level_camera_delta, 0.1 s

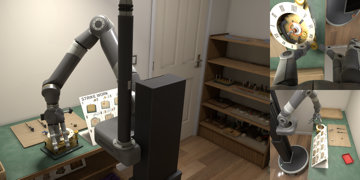R -405 720 1180, 0 100 0, 52 0 -85, 27, tips 0 -27 176, 30 114 166, 0 23 178, -30 119 162. Base. Camera 842, 1 35 94, 100 -3 0

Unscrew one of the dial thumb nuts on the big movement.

R499499500500550500508t500496500i500507494m500504500r500505495 B500500500
